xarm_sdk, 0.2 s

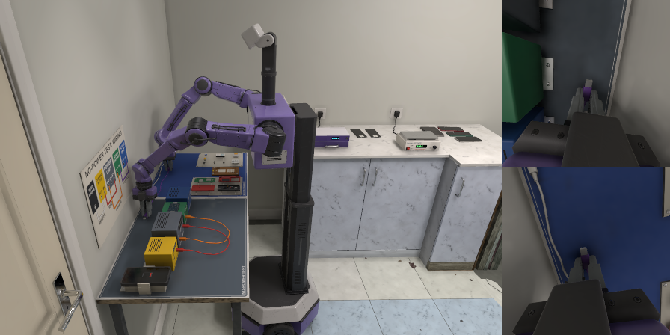R 562 -283 24, -2 -17 -98, -99 11 0, 14. L 617 151 24, 3 17 -99, 98 -18 0, 14. Base. Camera 281 1524 944, -9 -88 -46, -99 10 0
right.set_servo_cartesian([562.2, -283.2, 23.8, -180.0, -10.0, -96.5])
right.set_gripper_position(125)
left.set_servo_cartesian([617.5, 150.6, 23.7, 179.9, -9.9, 79.7])
left.set_gripper_position(125)
base.move(0.0, 0.0, 0.0)

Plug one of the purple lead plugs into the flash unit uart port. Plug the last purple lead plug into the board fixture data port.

right.set_servo_cartesian([559.3, -277.0, 72.1, -180.0, -10.0, -94.2])
right.set_gripper_position(0)
left.set_servo_cartesian([611.3, 144.5, 72.9, 180.0, -9.8, 77.7])
left.set_gripper_position(1)
